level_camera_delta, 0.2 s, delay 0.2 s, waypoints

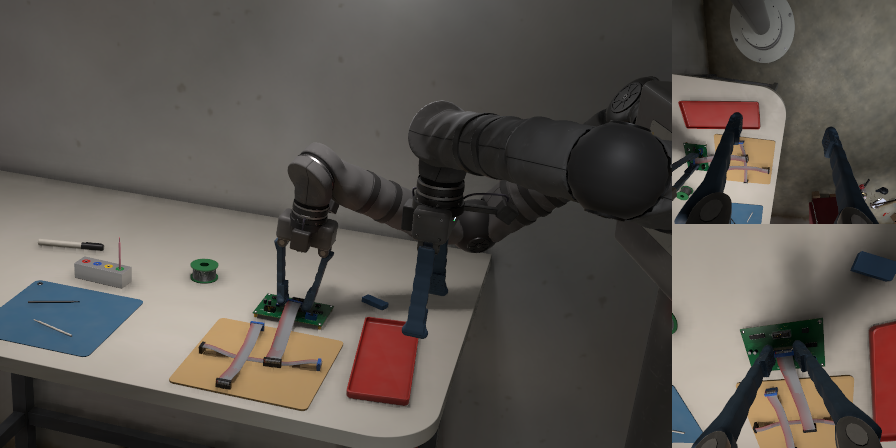R -15 827 1632, -9 100 2, 96 9 -26, 29. L 172 640 1262, 0 100 0, -30 0 -96, 124. Camera 859, 3 38 92, 100 -7 0

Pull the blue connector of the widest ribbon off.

R498498500495500480472 L501500500
